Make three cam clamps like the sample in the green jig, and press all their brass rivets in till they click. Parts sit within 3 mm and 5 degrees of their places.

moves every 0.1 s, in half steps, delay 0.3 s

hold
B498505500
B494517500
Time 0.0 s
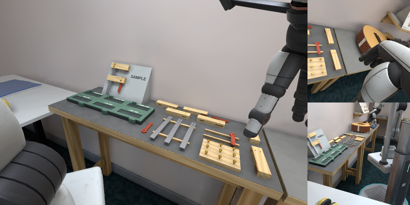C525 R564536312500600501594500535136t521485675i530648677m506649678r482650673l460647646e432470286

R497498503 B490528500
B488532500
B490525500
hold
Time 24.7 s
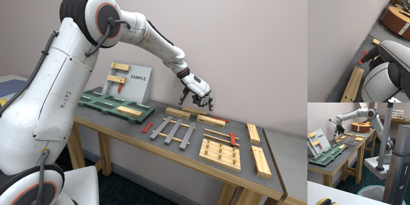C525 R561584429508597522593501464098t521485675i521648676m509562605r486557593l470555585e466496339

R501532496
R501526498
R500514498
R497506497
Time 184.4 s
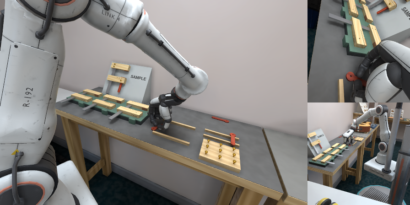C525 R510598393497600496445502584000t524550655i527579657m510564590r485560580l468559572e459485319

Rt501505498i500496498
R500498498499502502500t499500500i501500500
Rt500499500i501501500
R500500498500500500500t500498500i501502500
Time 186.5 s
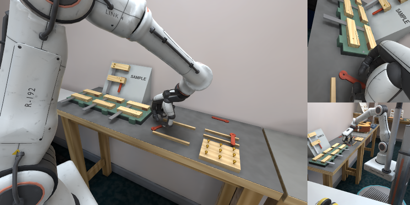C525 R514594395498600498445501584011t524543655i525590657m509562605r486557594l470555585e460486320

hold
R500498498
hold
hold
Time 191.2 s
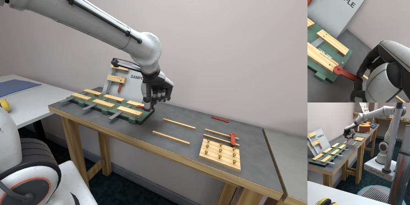C525 R501575393499600499543501590001t524550655i526581657m509564589r486561580l468559573e423482291

R478498495498536500500
R478498495498538499500
R476500494498540499500
R474500494496546501500
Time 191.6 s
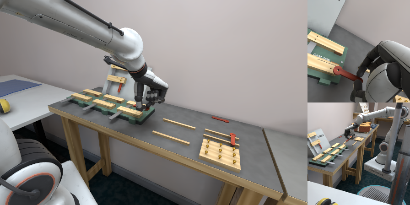C525 R495575392499600498569502572001t524550655i526581657m509564589r486561580l468559573e420484282

R471500491496554501500
R467500492496560499500
R463500491496566499500
R463504491494568501500
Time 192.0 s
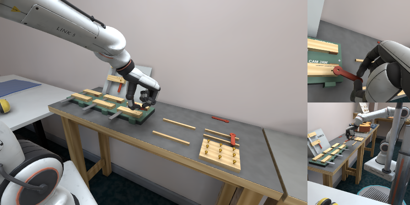C525 R489575390499600498590502544001t524550655i526581657m509564589r486561580l468559573e425484279

R463506491493568504500
R463508491493564504500
R467516490495556503500
R471526491495548505500
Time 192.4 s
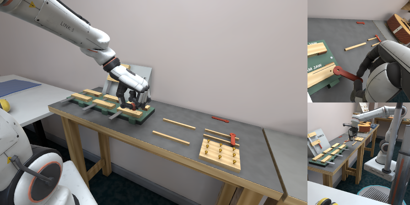C525 R482575388498600497600502500001t524550655i526581657m509564589r486561580l468559573e431482285

R480536493495536505500
R486544495497526503500
R493546496
R497540497499504502500
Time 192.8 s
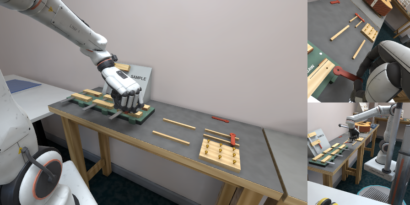C525 R475580387496600497591502458001t524550655i526581657m509564589r486561580l468559573e434480301

R500528498
R500516498
R500506498
Rt503512494r500501499l501501499
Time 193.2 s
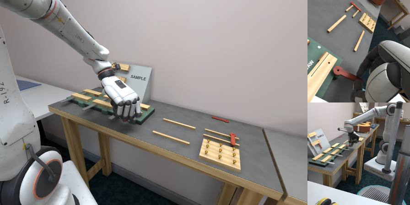C525 R473589386495600496588502453001t524550655i526581657m509564589r486561580l468559573e435481306

hold
hold
hold
R501500498
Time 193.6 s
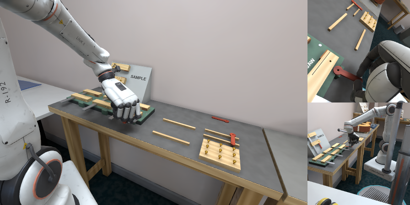C525 R473590386495600496588503453001t524550655i526581657m509564589r486561580l469560572e435481307

R501504496506498499500
R501508496509498496500
R501508496511498495500
R501508498509498496500
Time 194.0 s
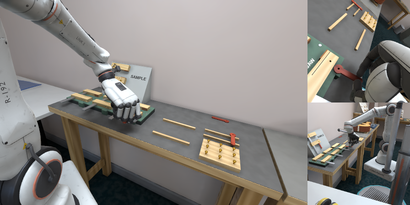C525 R473590386495600496588503453001t525550655i526581657m509564589r486561579l469560572e435481307

R504504501
R505502503
R506502507
R504502507
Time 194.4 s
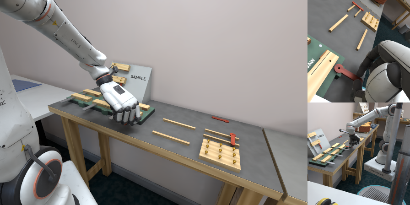C525 R474592386498600503589503455001t525550655i527581657m509564589r486561579l469560572e435480302

R504500507
R506498507
R506498507
R506498507
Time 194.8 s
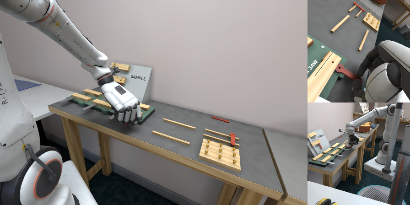C525 R475592388498600503589503455001t525550655i527581657m509564589r486561579l469560572e435480304

R504498509
R506498509
R506500509
R506498509502500500500
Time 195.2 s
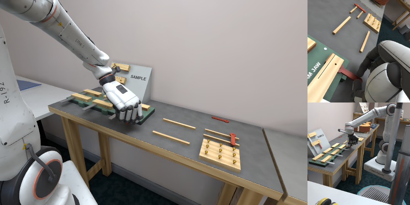C525 R476592390498600503589503455001t525550655i527581657m509564589r486561579l469560572e435480306

R504498509
R504498507
R503500503
R501498498
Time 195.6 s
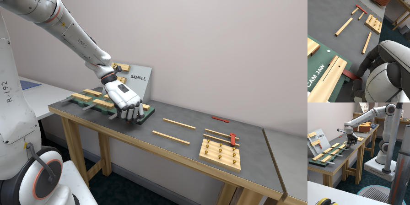C525 R477592392498600504589503454001t526550655i526581657m509564589r486561579l469560572e435481308

hold
hold
hold
hold
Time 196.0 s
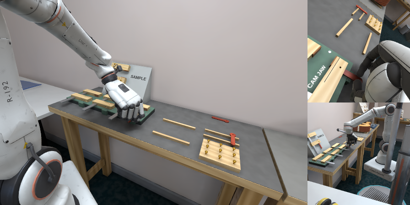C525 R477592393498600504589503454001t525550655i526581657m509564589r486561579l469560572e435481309

hold
Rt501509496i501492496
Rt500503499i500498499
Rt500499500i500501500
Rt500498500i500502500
Rt500497500i500503500
Rt500495500i499506500m500499504r500499502l500499502
Rt500495500i499506500m500498509r500500505l501496504
Rm500497511r500499507l501497508
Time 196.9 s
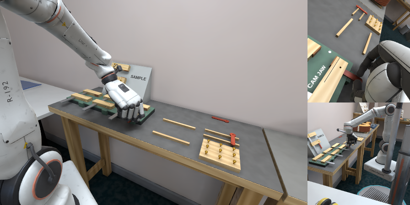C525 R477592393498600504589503455003t525549655i526582657m509564589r486561579l469560572e435481309

Rt499499499i499502500m500499510r500495507l501498505
Rm500500507r500496506
Rt500501500i500499500m500500503r500498505l500500502
R504494501t500501500i500499500m500500503r500500503l500500502
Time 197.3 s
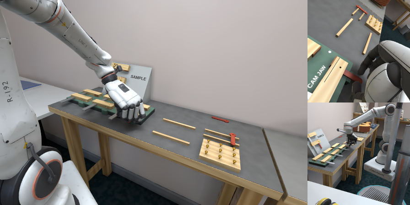C525 R477592393498600504589503455010t525544655i525588657m509561599r486560585l469556578e435481309

R511486501r500500503l500500502
R526474504502500500500r500500503l501500502
R543466508506500499500l501500502
R565462512507500496500l501500502
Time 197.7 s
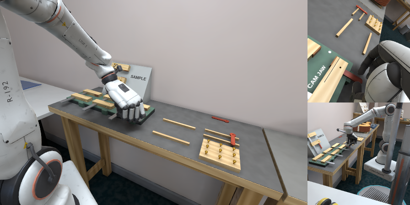C525 R477591393498600504589503455009t525545655i525588657m509561604r486557591l469556581e435481309

R585462518509502494500l500499502
R600468522511502493500
R616476524512502491500
R622488525512502491500l501500501
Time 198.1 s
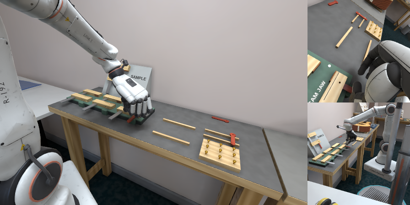C525 R487585395499600507589504455008t525545654i525588657m509561605r486557594l470556583e436481307

R624494526514502488500
R626498526514502488500
R626500526514502488500
R626500526515502488500
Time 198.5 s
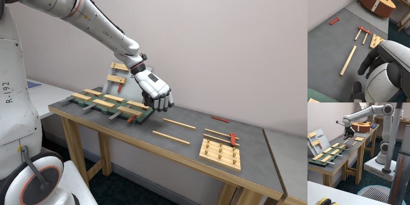C525 R511580401503599515589504454008t525545654i525588657m509561605r486557594l469555584e439481313

R622500525515504488500
R624500526515504488500
R624502526514502488500
R622508525514502488500
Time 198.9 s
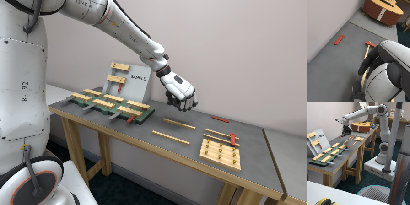C525 R539580408509597524588504453008t525545654i525588657m509561605r486557594l470555585e448483322

R620516525514502488500
R613526523514504488500
R598534521514504488500
R581538517512502489500
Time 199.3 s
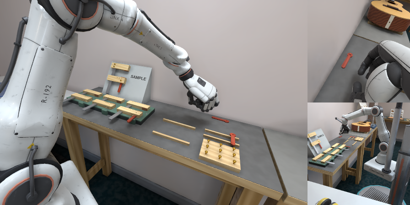C525 R567581415515593533588503452008t525545654i525588657m509561605r486557594l470555585e460489332

R561536513508502492500
R539526509
R522518507503500495500
R509506502503500495500
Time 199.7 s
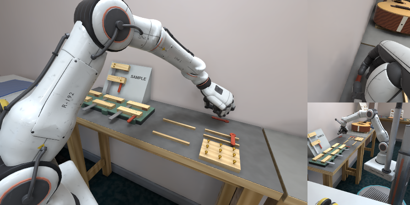C525 R589588420520589540587502451008t525545654i525588657m509561605r486557594l470555585e474498339

hold
hold
R498500500
hold
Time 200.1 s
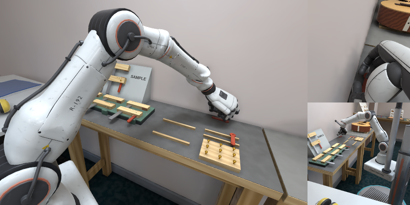C525 R596593422523588542587501451008t525545654i525588657m509561605r486557594l470555585e478502342

R498506499
R497512497
R499520496
R499522496
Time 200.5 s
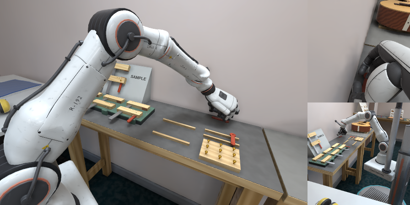C525 R596593422523588542587501450008t525545654i525588657m509561605r486557594l470555585e478502342

R497520497
R497514495
R493508489
R489502482
